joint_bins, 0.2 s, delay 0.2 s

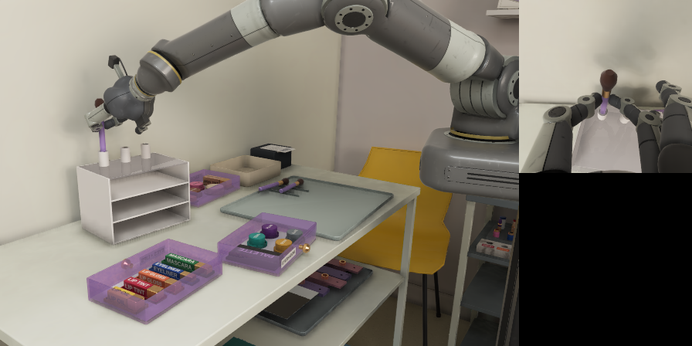R joints -57 64 -59 79 19 14 120, 885 196 265, 82 -23 -52, -24 -97 4, 9, tips 0 -17 176, 30 94 177, 0 14 178, -30 95 176. Torso joints 775. Base. Camera 91 1086 460, 38 -88 -26, -92 -40 1

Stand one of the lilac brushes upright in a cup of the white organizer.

128 131 129 129 131 124 130 0 128 128 128 128 128 128 128 128 128 128 128 128 128 128 128 128
